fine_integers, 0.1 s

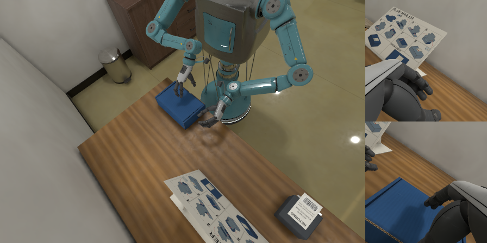R 465 33 127, 13 20 -97, 99 -12 11, 91, tips 15 -7 124, 21 96 127, 4 102 125. L 559 200 120, 70 -63 -32, -68 -73 -6, 29, tips 14 -25 124, 21 -69 126, 4 -69 125. Base. Camera 886 517 960, -27 -40 -88, -64 75 -14
46531,3337,12731,-22812,-20404,-3540,9140,1515,-712,12431,2095,9627,12699,392,10229,12536,55931,20021,12002,21072,-8846,15448,2870,1437,-2511,12428,2086,-6879,12584,410,-6882,12549,0,0,0

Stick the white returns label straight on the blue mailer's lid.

46562,3391,13374,-22801,-20397,-3508,9088,1529,-746,12424,2119,10039,12498,379,10057,12535,55918,19992,11928,21075,-8843,15443,2874,1509,-2559,12443,2082,-6875,12586,406,-6948,12568,-2,3,0
